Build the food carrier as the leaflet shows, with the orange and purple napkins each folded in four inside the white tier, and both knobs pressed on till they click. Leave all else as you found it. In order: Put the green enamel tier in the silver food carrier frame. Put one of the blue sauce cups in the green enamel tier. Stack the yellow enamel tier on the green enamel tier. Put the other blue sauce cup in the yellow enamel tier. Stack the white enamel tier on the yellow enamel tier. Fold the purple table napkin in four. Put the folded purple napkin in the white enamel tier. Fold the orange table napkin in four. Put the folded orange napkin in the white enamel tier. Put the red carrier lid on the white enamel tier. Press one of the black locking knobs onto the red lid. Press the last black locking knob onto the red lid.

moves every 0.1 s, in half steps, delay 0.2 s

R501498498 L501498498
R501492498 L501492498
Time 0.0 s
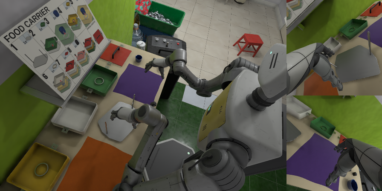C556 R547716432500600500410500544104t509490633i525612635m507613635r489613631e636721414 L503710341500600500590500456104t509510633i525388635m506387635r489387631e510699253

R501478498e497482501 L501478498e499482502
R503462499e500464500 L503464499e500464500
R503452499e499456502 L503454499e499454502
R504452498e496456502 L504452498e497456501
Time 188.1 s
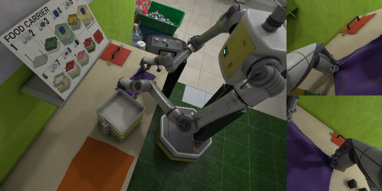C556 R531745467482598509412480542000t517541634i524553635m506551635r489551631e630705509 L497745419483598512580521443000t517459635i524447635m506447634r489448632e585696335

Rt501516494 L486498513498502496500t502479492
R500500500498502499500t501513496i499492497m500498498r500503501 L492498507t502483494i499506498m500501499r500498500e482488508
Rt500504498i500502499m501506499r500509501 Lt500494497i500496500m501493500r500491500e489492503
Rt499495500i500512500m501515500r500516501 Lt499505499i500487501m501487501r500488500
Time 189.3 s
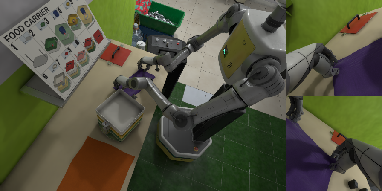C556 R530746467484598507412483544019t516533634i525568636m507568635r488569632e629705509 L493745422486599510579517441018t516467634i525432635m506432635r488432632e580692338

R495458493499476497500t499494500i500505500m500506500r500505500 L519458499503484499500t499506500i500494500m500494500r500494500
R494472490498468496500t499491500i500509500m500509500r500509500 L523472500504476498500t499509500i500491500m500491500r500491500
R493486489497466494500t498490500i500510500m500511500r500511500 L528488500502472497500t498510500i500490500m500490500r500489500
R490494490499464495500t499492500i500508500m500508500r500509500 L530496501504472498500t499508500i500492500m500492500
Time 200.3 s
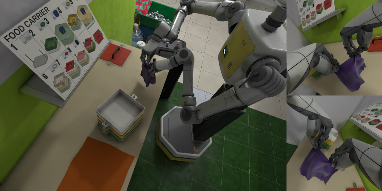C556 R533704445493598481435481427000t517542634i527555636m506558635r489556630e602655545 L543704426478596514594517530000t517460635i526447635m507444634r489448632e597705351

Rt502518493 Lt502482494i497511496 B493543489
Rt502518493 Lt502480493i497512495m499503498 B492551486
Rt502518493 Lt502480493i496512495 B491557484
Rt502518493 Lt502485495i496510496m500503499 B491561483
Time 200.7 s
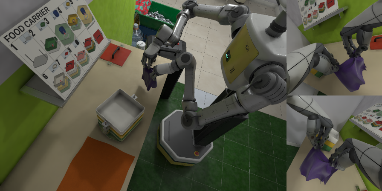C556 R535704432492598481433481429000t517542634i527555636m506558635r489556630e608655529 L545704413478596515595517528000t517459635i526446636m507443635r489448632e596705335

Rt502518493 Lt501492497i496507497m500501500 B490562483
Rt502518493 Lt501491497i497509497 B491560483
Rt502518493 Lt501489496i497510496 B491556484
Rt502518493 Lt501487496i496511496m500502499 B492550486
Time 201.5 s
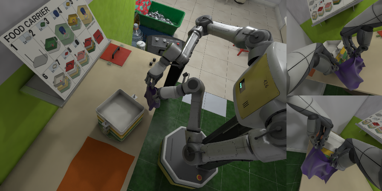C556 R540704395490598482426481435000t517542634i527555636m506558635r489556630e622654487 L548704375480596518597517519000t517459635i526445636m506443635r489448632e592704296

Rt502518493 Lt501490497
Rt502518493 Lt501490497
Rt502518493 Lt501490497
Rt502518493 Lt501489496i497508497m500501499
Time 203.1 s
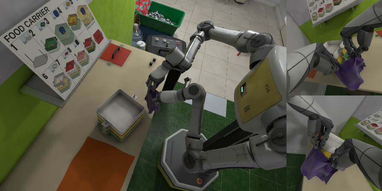C556 R542704391484597482421476443000t517542634i527554636m506558635r489556630e627666482 L548704371478596519597520510000t517459635i527446636m506443635r489448632e591704286

R523500467494530515500t502517493 L496498463500528512500t501489496m500502499e487480414
R524500466494530515500t502517493 L495498465500526512500t501487496i496510496e487476414
R523498465495530516500t502517493 L496496463500526512500t501486495i496511496m500503499e490472413
R521492455495530516500t502517494 L495490453498528511500t502484494i496512495e493464404
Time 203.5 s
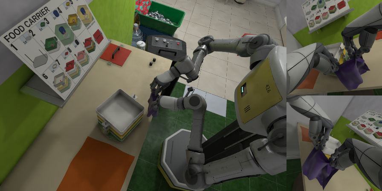C556 R547704385470594483414466463000t517542634i527554636m506558635r489556630e637686469 L546704364474594523595529490000t517458635i527445636m506443635r489448632e589701267

R521484440495530516500t502517494 L492484442499528509500t502483494i496514495m500504499e495452393
R516474424496528514500t502517494 L487472426501526510500t502482493m500504498e500438380
R510464411496526514500t502517494 L484462412501524510500t502482493e505422371
R500458403496526514500t502517494 L476456410499524509500t502481493e508404371
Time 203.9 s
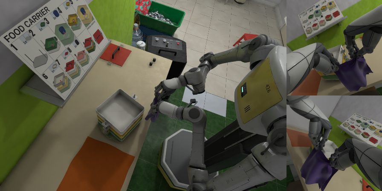C556 R550702374456589487412454485000t517542634i527554636m506557635r489556630e642704447 L544702353472592528588536470000t517458635i526445636m506443635r489448632e588691244

R490458404497526512500t502517494 L466458411499524509500t502481493e514392379
R474464413496524511500t502517494 L450464418501522510500t502481493e515386393
R460472422495524513500t502517494 L437468429498522511500t502481493
R454478436496522511500t502517494e455492410 L433474443499520509500t502481493
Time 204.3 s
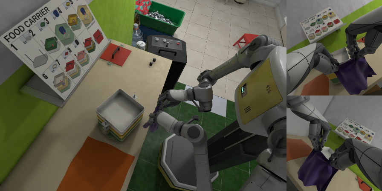C556 R548693353446584495416446504000t517542634i527555636m506557635r489556630e634711416 L538693334471590533579542455000t517459635i525446636m507444635r489448632e590668218

R456484452497518510500t502517494e458486432 L438480455500518507500t502481493
R467490469498512508500t502517494e463486460 L455486470500512507500t502481493
R480494482499508506500t502517494e468486484 L472490481500506504500t502481493
R492496493t502517494 L486494492t502481493
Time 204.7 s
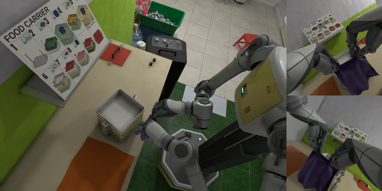C556 R538688340439579501422440518000t517543634i527555636m506557635r489556630e625709400 L524689323471588537568546444000t517459635i525446636m507444635r489448632e591652209

Rt502517494 Lt502481493
Rt502517494 Lt502483494
Rt502517494 Lt502481493
Rt502517494 Lt502481493
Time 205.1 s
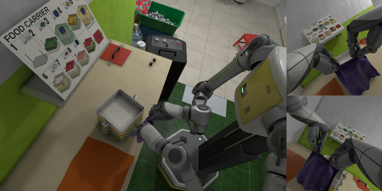C556 R536688338437578503424438520000t517543634i527555636m506557635r489556630e623708399 L522688321471588537567547442000t517459635i525446636m507444635r489448632e591650208

Rt502517494 Lt502481493
Rt502517494 Lt502481493
Rt502517494 Lt502481493
Rt502517494 Lt502481493
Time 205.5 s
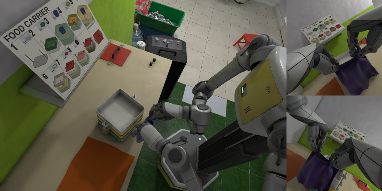C556 R536688338437578503424438520000t517543634i527555636m506557635r489556630e623708399 L522688321470588537567547443000t517459635i525446636m507444635r489448632e591651208

Rt502517494 L502498501500502500500t502481493
Rt502517494 Lt502481493
Rt502517493 Lt502481493
Rt502517493 Lt502481493
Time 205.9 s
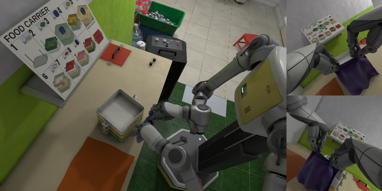C556 R536688338437578503424438520000t517543635i527555636m506558635r489556630e623708399 L522688321471588538567547442000t517459635i525446636m507444635r489448632e591650208

Rt502517493 Lt502481493
Rt502517494 Lt502481493
Rt502517494m500495498 Lt502481493
Rt502517494 Lt502481493
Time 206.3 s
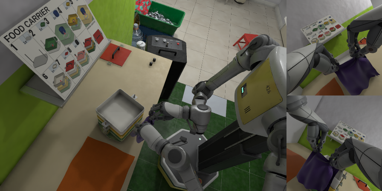C556 R536688338437578503424438520000t517543634i527555636m506557635r489556630e623708399 L522688321471588538567547442000t517459635i525446636m507444635r489448632e591650208

Rt502517494 Lt502481493
Rt502517494 Lt502481493
Rt502517493 Lt502481493
Rt502517493 Lt502481493
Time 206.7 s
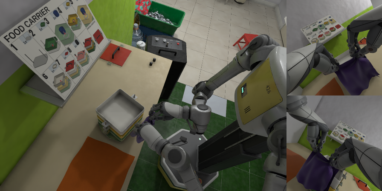C556 R536688338437578503424438520000t517543634i527555636m506557636r489556630e623708399 L522688321471588538567547442000t517459635i525446636m507444635r489448632e591650208

Rt502517493 Lt502481493
Rt502517494 Lt502481493
Rt502517494 Lt502481493
Rt502517494 Lt502481493
Rt502517494 Lt502481493
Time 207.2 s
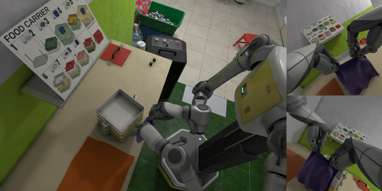C556 R536688338437578503424438520000t517543634i527555636m506557635r489556630e623708399 L522688321471588538567547442000t517459635i525446636m507444635r489448632e591650208

Rt502517494 Lt502481493
R500500507t502517494 L498500503t502481493
R485508519t502517494 L484508516t502481493
R468520532t502517493 L467516529t502481493
R455526541t502517493 L455524539t502481493
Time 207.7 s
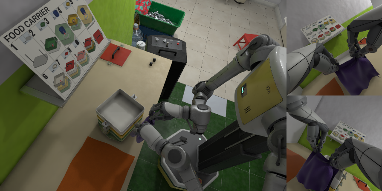C556 R535688339437578503424438520000t517543634i527555636m506557635r489556630e623708400 L521688321471588538567547442000t517459635i525446636m507444635r489448632e589652210

R451528546t502517493e485494542 L452526544t502481493
R452528547t502517494e482492543 L450526543t502481493
R452526547t502517494e485492538 L453526542t502481493
R453528545t502517494e487492534 L454524540t502481493
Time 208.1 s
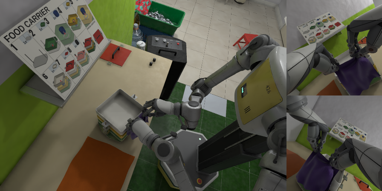C556 R525694347438578503424438520000t517543634i527555636m506557635r489556630e620707408 L511694330471588538567547442000t517459635i525446636m507444635r489448632e581658219

R456526544t502517494e487490534 L455526539499498502500t502481493
R458526541t502517494e487490531 L457524538t502481493
R459526539t502517494 L461524535t502481493
R463526536t502517494 L463524532t502481493
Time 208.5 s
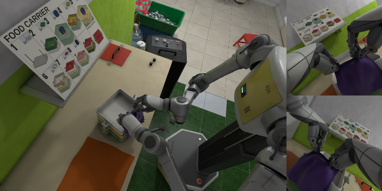C556 R514700355438578503424438520000t517543634i527555636m506557635r489556630e618705415 L500700338471588537567547442000t517459635i525446636m507444635r489448632e573664229

R466524536t502517494 L464522530t502481493
R468522535t502517493 L467520529t502481493
R469522533t502517493 L471520527t502481493
R469522530t502517493 L471520527t502481493
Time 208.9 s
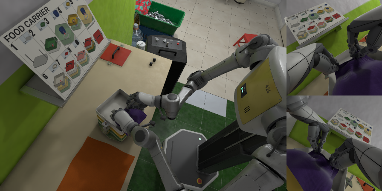C556 R506706362438578503424438520000t517543634i527555636m506557636r489556630e616704418 L492706345471588537567547442000t517459635i525446636m507444635r489448632e569668239

R471522530t502517494e485488519 L470520524t502481493
R471522530t502517494 L472520525t502481493
R471520530t502517494 L473520526t502481493
R478516526t502517494 L476516521t502481493
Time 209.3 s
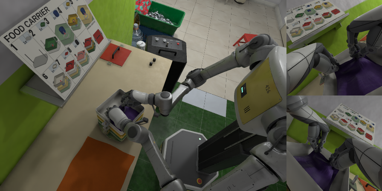C556 R498712369438578503424438520000t517543634i527555636m506557635r489556630e613702421 L484712352471588537567547442000t517459635i525446636m507444635r489448632e565671247

R484512521t502517494 L485512514t502481493
R492506514t502517494 L493504508t502481493
Rt502517494 Lt502481493
Rt502517494 Lt502483494i497512495
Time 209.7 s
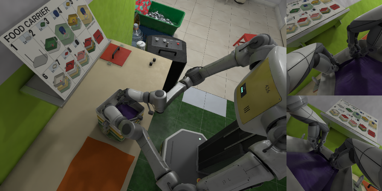C556 R493715372438578503424438520000t517543634i527555636m506557635r489556630e612701422 L480715355471588537567547442000t517459635i525446636m507444635r489448632e564673252

Rt502517493 Lt502481493i497513495
Rt502517493 Lt502481493
Rt502517493 Lt502481493e507516511
Rt502517494 L502498501t502481493e521538519
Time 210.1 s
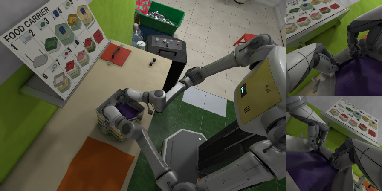C556 R493715372437578503424438520000t517543634i527555636m506557635r489556630e612701422 L479715355470588537567547442000t517459635i527446636m507444635r489448632e564673252

Rt502517494 Lt501486495i496509496m500502499e529548526
Rt502517494 Lt501491497i496507498m500501500e532552532
Rt502517494 Lt501491497e534554541
Rt502517494 Lt501490497e537554549
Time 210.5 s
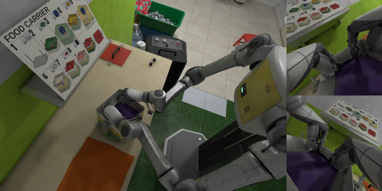C556 R493715373437578503424438520000t517543634i527555636m506557635r489556630e612700423 L479715355471588538567547442000t517459635i526446636m507443635r489448632e570682257

Rt502517494 Lt501491497e539554557
Rt502517494 Lt501491497e540552567
R503498502t502517494 Lt501491497e539548576
Rt502517494 Lt501490497i498509497e538542586
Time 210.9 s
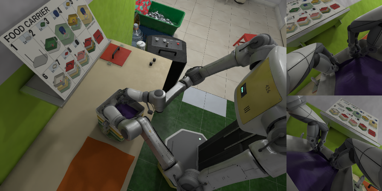C556 R493715373437578503424438520000t517543634i527555636m506557635r489556630e612700422 L479715355471588538567547442000t517459634i526445636m507443635r489448632e579694268

Rt502517494 Lt501491497e527526566
Rt502517493 Lt501490497
Rt502517493 Lt501491497
Rt502517494 Lt501490497
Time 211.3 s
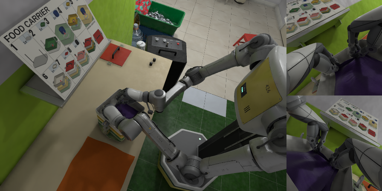C556 R494715373437578502424438520000t517543634i527555636m506557635r489556630e612700422 L479715355471588538567547442000t517459635i527446636m507443635r489448632e585701281

Rt502517494 Lt501491497
Rt502517494i495487495 Lt501491497i497507497
Rt501510496i497494497m500500498r500504501 Lt500495498i498502499m500498500r500495500
Rt499499499i499505500m500506500r500509501 Lt499503499i500490501m500492500r500487501
